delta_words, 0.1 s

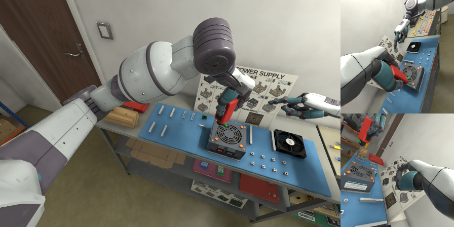R 493 472 416, -34 88 33, -63 -48 61, 0, tips 44 96 117, 40 136 149, 7 50 80. L 196 360 345, -2 100 2, -88 0 -48, 36, tips 21 -28 153, 30 -85 154, 5 -85 155. Base. Head 14 48. Camera 1517, 0 75 67, 100 0 0

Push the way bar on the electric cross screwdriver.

R right 0t500500500i500500501m500500500 L left 4 down 2 near 1 ccw 8 close 15t501471492i500518495m501512496 B500500500
